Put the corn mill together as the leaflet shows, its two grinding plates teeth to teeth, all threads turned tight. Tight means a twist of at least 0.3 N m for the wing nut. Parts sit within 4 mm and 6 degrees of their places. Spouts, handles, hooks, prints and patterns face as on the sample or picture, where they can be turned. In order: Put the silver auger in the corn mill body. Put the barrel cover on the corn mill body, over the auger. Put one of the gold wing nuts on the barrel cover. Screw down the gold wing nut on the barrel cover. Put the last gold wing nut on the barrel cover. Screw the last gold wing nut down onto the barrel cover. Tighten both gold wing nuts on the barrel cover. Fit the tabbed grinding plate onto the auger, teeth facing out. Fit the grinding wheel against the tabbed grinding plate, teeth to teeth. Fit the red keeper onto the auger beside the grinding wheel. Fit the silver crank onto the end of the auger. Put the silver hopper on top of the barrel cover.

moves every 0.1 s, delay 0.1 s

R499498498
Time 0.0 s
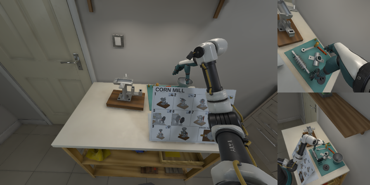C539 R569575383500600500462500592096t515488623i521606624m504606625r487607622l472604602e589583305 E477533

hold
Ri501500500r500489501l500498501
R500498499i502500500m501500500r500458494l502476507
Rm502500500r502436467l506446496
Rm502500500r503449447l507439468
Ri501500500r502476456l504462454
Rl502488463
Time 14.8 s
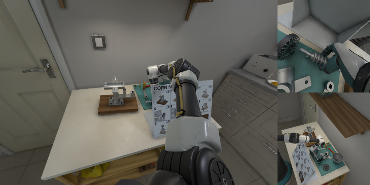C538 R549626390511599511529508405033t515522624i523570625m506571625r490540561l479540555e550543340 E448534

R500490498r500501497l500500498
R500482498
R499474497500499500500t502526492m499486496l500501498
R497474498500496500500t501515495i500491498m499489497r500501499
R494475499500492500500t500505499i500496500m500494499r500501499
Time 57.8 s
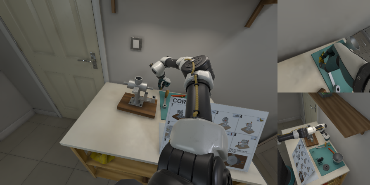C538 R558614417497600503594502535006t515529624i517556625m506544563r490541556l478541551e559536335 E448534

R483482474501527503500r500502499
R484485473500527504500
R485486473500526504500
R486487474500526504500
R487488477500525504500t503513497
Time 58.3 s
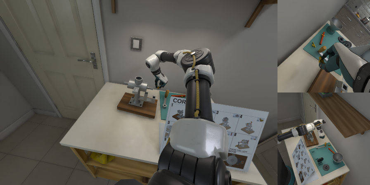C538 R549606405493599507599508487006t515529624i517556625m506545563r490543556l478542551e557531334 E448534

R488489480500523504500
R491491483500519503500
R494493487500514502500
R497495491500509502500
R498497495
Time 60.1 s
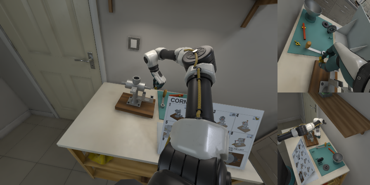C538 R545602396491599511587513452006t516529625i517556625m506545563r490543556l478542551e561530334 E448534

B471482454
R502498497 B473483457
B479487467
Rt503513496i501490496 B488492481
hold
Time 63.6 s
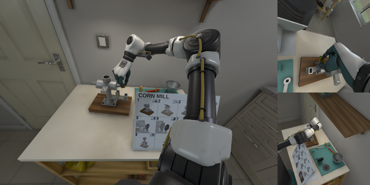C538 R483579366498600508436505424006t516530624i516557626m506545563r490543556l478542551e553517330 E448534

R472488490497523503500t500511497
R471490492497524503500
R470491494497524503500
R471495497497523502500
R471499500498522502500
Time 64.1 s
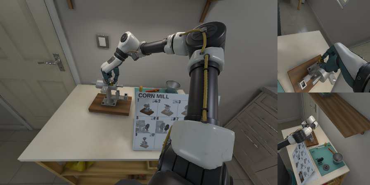C538 R467575363497600503409498458006t515530624i516557626m506545563r490543556l478542551e551513328 E448534

R476502502498518502500
R483502502499513502500
R490501501500508501500
R496500500500504501500
R499499499
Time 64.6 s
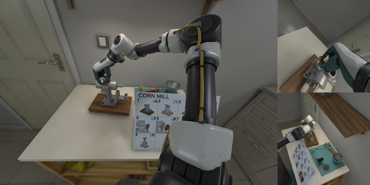C538 R459577364495600502402495479006t515530624i516557626m506545563r490543556l478542551e547511328 E448534

hold
hold
R500499498501501500500
R500500498501502501500
R500501499500504502500
R500503499500506503500
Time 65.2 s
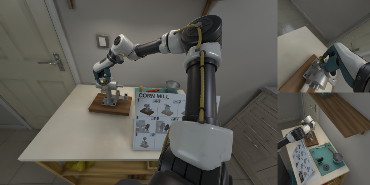C538 R458577364494600502402494481006t515530624i516557626m506545563r490543556l478542551e549512329 E448534

R500504499500505503500
R500503498500503502500
R500503499
R500504498t502510497
R500504498
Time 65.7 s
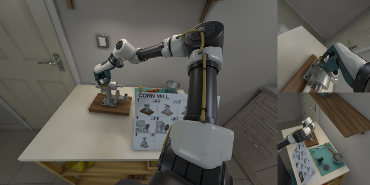C538 R458580364490600503401491487006t515530624i516557626m506545563r490543556l478542551e551514329 E448534

R500504498
R500504498
R500503499
R500502499
R500501498
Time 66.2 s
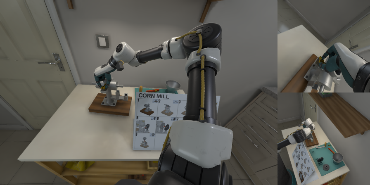C538 R458583364491600503401491487006t515529624i516556626m506545563r490543556l478542551e551515330 E448534

R500501498t503512497
hold
hold
R500500498
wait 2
R500498499
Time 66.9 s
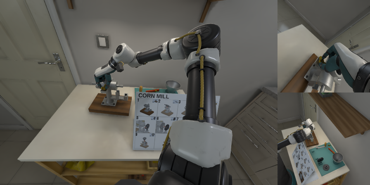C538 R458584365491600503401491487006t515529624i516556626m506545563r490543556l478542551e551515330 E448534

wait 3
R500499498t502510498i502490497
Rt501504499i501496498
Rt500499500i500501500
Rt500497500i499503500
Rt500495500i499504500
Rt500486500i499519499m500499504r500498504l501498502
Rt500488500l501497503
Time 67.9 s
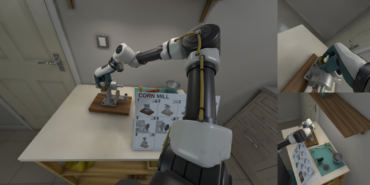C538 R458584364491600502401491487012t515525624i516560626m506545563r490543556l478542551e551516330 E448534

Rt500495500i499513500m500499508r500498507l500498505
Rt500501500i500504500m500499507l500499504
Rm500500506r500500503
Rr500500502l501500502
R501495498t500501500m500501502r500500502
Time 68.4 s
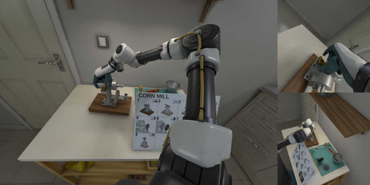C538 R458584364490600503401491487027t515518624i515576625m506543573r490541563l478539557e551516330 E448534

R503492497m500500501r500500502l501500502
R502492496r500500502l500500502
R499496494
R495498491
R493498490
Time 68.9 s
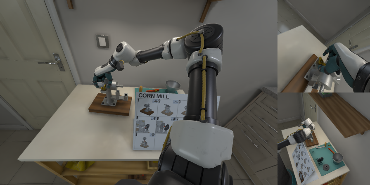C538 R458582363490600503401491487026t515518624i515576625m506543574r490541566l479539559e551514329 E448534

R491498489
R489498490
R487498493
R487499497
R488499501
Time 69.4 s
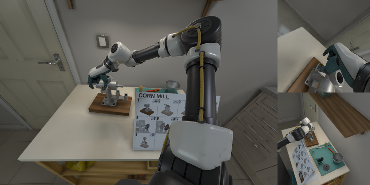C538 R452582359491600502401491487027t515517624i515576625m506543574r490541566l478539559e545510328 E448534

R488499505
R491498508
R494498510t498504500
R498498511t497505500
R502498513t496505500
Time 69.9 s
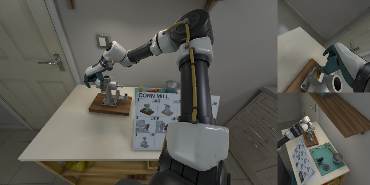C538 R448582364491600502401491487027t519518625i515576625m506543574r490541566l478539559e539509329 E448534

R506498512t495503499
R510499510501500500500t494500499
R513499505t495497500
R514499501t495495500
R514499497t497493501
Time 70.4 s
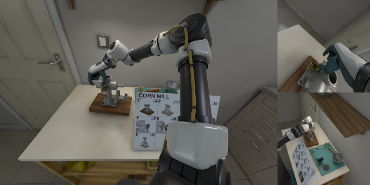C538 R452582368491600503401491488020t513524624i515576625m506543574r490541566l478539559e543512330 E448534

R513499493t499493501
R510498489t501492501
R507498487
R503498485t504496500
R499498485
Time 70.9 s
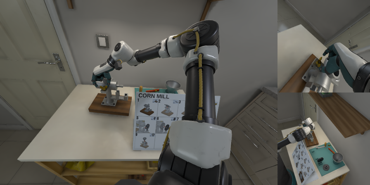C538 R457582364491600503401491487028t510516624i515576625m506543574r490541566l478539559e550514329 E448534

R495498486t505499500
R492499488t505501500
R489499491t506502500
R488499494t505504500
R487498499t504505500
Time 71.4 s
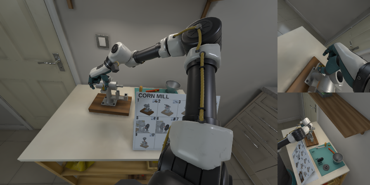C538 R453583359491600503401491487031t515513624i515576625m506543574r490541566l478539559e546511328 E448534

R487498503t503506500
R489498507t501507500
R492498509t500508500
R497498511t498507500
R501498512t497506500
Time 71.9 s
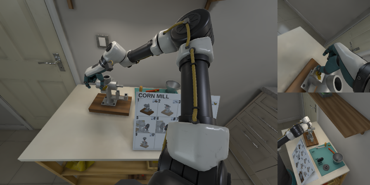C538 R447583363491600503401491487027t520518625i515576625m506543574r490541566l478539559e539509329 E448534

R505498512t495504499
R508499511t494501499
R511499508t493498500
R513499504500500500500t493495500
R514499499t495493501
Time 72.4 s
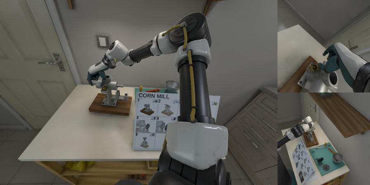C538 R451582368491600503401491488019t516526624i515576625m506543574r490541566l478539559e542512330 E448534

R514499495t497492501
R511499491t499491501
R508498488t501492500
R505498485t502494500
R501498485t503496500
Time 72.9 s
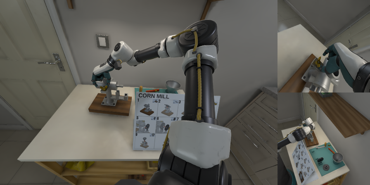C538 R456583365491600503401491488028t510517624i515576625m506543574r490541566l478539559e550514329 E448534

R497498485t505498501
R494498487t505500501
R491499490t506501501
R488499493t505504500
R487499496t505505500
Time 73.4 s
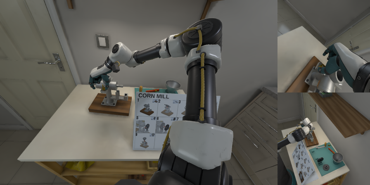C538 R453583359491600503401491488032t513512625i515576625m506543574r490541566l478539559e547511329 E448534

R487498501t504507499
R489498505t503508499
R491498508t501508499
R494498510t499507499
R498498512t497507500
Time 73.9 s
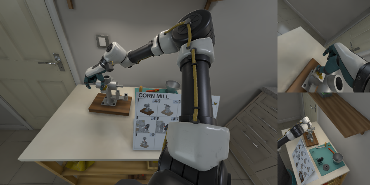C538 R448583362491600503401491488027t520517624i515576625m506543574r490541566l478539559e539509329 E448534

R503498512t495505500
R506499511t494503500
R505499506t493499500
R501499499t494496500
Rt495495500
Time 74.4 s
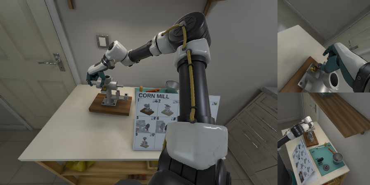C538 R449583367491600503401491488019t516525624i515576625m506543574r490541566l478539559e539510330 E448534

Rt496494500
R500498498t497494500
Rt498493501
Rt498493501
Rt499494501
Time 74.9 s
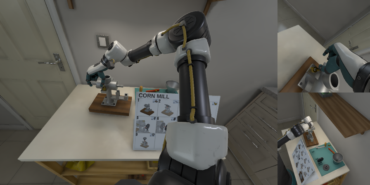C538 R449583366491600503401491488024t513520624i515576625m506543574r490541566l478539559e539510330 E448534

Rt500495500
R503499500t500495500
R505499502t501495500
R506498503
R506498502
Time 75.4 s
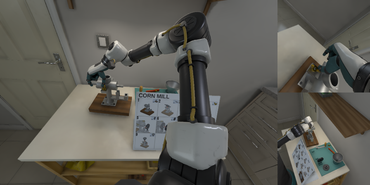C538 R450583367491600503401491488026t514519624i515576625m506543574r490541566l478539559e540511330 E448534

R506499501
R506499500t500496500
R506498499t501496500
R506498498
R506499497
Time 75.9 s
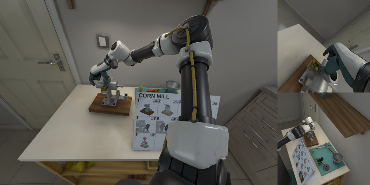C538 R452583368491600503401491488028t514517624i515576625m506543574r490541566l478539559e543512330 E448534

R506499496
R506498495t502498501
R505498495t502499501
R504498495
R504498494t502501500
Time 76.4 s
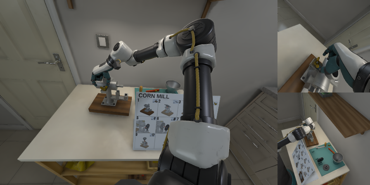C538 R455583367491600503401491488029t514516625i515576625m506543574r490541566l478539559e547513330 E448534

R504498493
R503498493t503501500
R502498493
R501498493t503501500
R501498492
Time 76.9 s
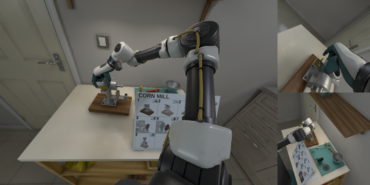C538 R456583364491600503401491488027t514517625i515576625m506543574r490541566l478539559e549514330 E448534

R500498492
R499498493t503501499
R498498493
R498498493
R497498493
